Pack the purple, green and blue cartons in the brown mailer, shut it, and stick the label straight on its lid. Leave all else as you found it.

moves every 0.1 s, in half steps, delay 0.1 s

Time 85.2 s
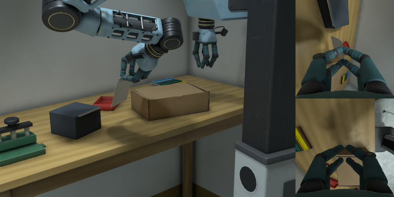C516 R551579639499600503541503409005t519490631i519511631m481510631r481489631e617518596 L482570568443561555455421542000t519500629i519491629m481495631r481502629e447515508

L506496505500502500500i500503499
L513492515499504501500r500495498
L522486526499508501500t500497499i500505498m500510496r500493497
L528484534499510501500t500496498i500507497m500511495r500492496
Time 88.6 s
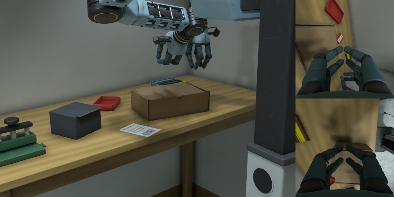C516 R543579634499600502549503413005t519490631i519511631m481510631r481489631e613518599 L511566606461562568480422559000t519505631i519490631m481492631r481510631e473513526

Lt500497499i500503499m500502499r500499499 B491493523
Lt500492497i500511495m500510495r500491496
Lt500494497i500507496m500506496r500493497
Lt500497499i500505498m500503499r500496499
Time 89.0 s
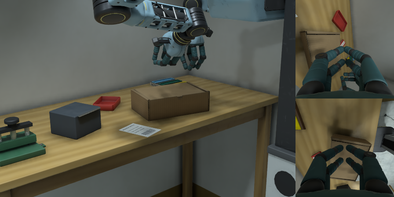C516 R538578630498600502556503417005t519490631i519511631m481510631r481489631e609518600 L508566599455561565476422557000t519504631i519492631m481495631r481508630e476513516

Lr500497499
Lt500498499i500505498m500503499
Lt500497498
hold
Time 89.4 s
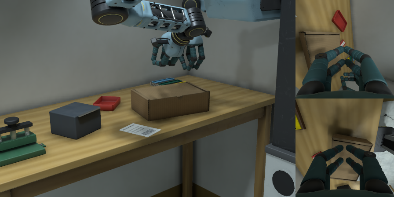C516 R537579630498600502556503417005t519490631i519511631m481510631r481489631e610518600 L508566600455562565476422557000t519504631i519492631m481495631r481508630e475513516

hold
R513500508500506500500 L483500490498496497500t500498499i500504498
R530498517500512500500 L467500480496492491500t500502499i500500498m500499499r500501499
R552498529500520500500 L444506465491486484500t500514501i500489500m500488501r500511501
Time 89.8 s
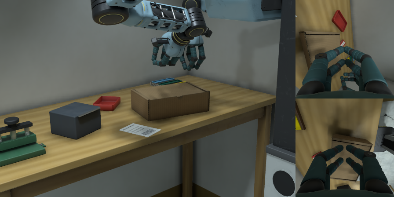C516 R538579630498600502556503417005t519490631i519511631m481510631r481489631e610518600 L507566599455562564475422558000t519504631i519492631m481495631r481508630e475513516

R560498537500524500500 L426514455486482478500t500523501i500480501m500478501r500520501
R558500537502522499500 L413528450482478476500t500522501i500479501m500477501r500520501
R544500529502518499500 L410542450481476474500i500486500m500485500
R526500515 L415560454481474474500t500506499
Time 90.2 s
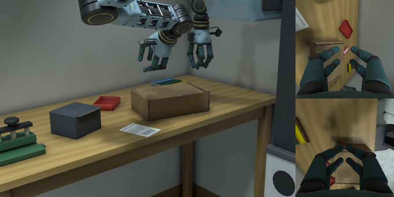C516 R547579636498600502545503411005t519490631i519511631m481510631r481489631e616517600 L496569593457571555461430560033t519525632i519476632m481477632r481524631e468513508

L422574456481472474500t500501499i500498499
R504498499 L430588460479472476500
L438594464479472476500
L445596466480474477500
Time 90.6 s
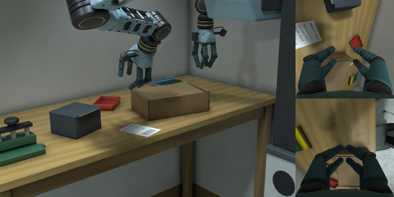C516 R551579639499600503541503409005t519490631i519511631m481510631r481489631e618517600 L482581585461583540442445559044t519530631i519470631m481470631r481530631e464515501

L451588472483476480500
L460570477488482484500
L472550483492486489500
L484526489495492494500
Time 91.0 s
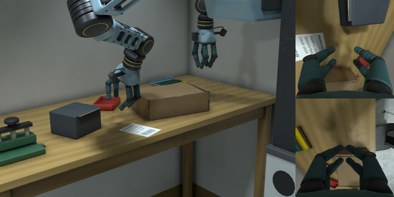C516 R551579639499600503541503409005t519490631i519511631m481510631r481489631e619517600 L473597580468591525427459555044t519530631i519470631m481470631r481530631e466519499

hold
hold
L500500497
hold
L500502497
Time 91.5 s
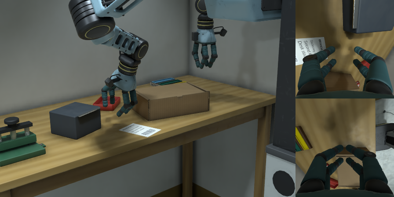C516 R551579639499600503541503409005t519490631i519511631m481510631r481489631e618517600 L471601579470593521424463553044t519530631i519470631m481470631r481530631e466520499

L500512497
L500526497
L500538497
L500540497
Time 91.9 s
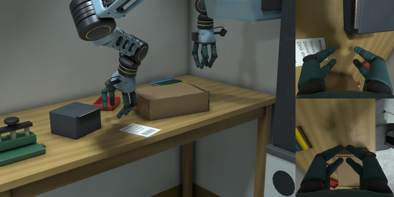C516 R551579639499600503541503409005t519490631i519511631m481510631r481489631e618517600 L471603579470593521424463553044t519530631i519470631m481470631r481530631e467521500

L500534497
L499524496
L502514496
L502508496
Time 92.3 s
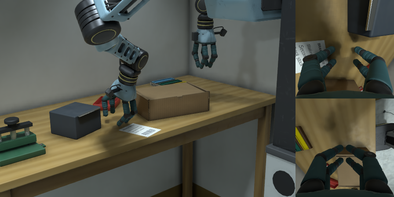C516 R551579639499600503541503409005t519490631i519511631m481510631r481489631e618517600 L471609579470593521424463554044t519530631i519470631m481470631r481530631e470523501

L503506498
Lm500499500
hold
Li500499501
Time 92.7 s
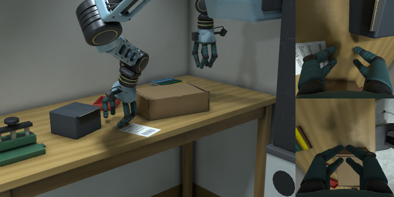C516 R551579638499600503541503409005t519490631i519511631m481510631r481489631e618517600 L471610578470593521424463554043t519530631i519471630m481472631r481530631e470523501

L499502498m500497500
hold
L504500495i500498501m500496500
L508500494m500496501
L513500490
L516500491500502500500i500497501
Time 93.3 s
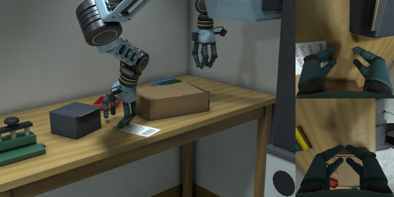C516 R551579639499600503541503409005t519490631i519511631m481510631r481489631e618517600 L471610578470593521424463554042t519530631i519472631m481471631r481530631e470524501

L516500491500506500500
L515500494500508500500i500497501
L512502496500508500500i500497501
L512502496500508500500i500496501
